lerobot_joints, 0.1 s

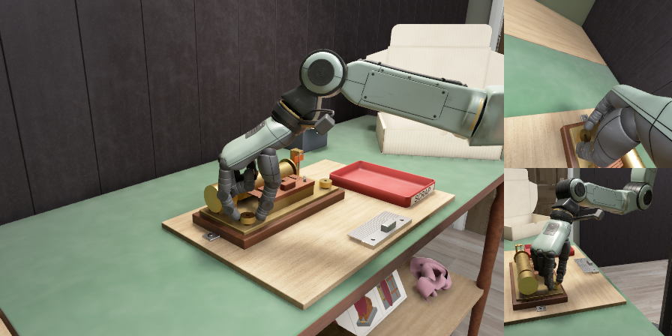R joints -44 13 89 12 -68 -21, 452 447 64, 0 0 -100, 44 90 0, 13, tips 19 35 149, 21 78 150, 8 54 76, -13 51 67. Torso joints 751. Camera -153 732 386, 85 -41 -34, -44 -90 0
{"j1.pos": -44.5, "j2.pos": 12.9, "j3.pos": 89.5, "j4.pos": 12.4, "j5.pos": -67.6, "j6.pos": -20.6, "grip.pos": 11, "thumb_x.pos": 18.8, "thumb_y.pos": 34.6, "thumb_z.pos": 148.9, "index_x.pos": 20.6, "index_y.pos": 78.2, "index_z.pos": 149.6, "middle_x.pos": 8.3, "middle_y.pos": 54.3, "middle_z.pos": 76.1, "ring_x.pos": -13.5, "ring_y.pos": 51.4, "ring_z.pos": 67.1, "t1.pos": 750.6}

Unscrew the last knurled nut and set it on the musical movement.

{"j1.pos": -44.2, "j2.pos": 13.4, "j3.pos": 93.7, "j4.pos": 12.5, "j5.pos": -72.1, "j6.pos": -21.5, "grip.pos": 20, "thumb_x.pos": 18.9, "thumb_y.pos": 26.9, "thumb_z.pos": 148.9, "index_x.pos": 19.5, "index_y.pos": 85.3, "index_z.pos": 149.5, "middle_x.pos": 8.3, "middle_y.pos": 53.3, "middle_z.pos": 79.6, "ring_x.pos": -13.5, "ring_y.pos": 50.4, "ring_z.pos": 72.1, "t1.pos": 750.7}
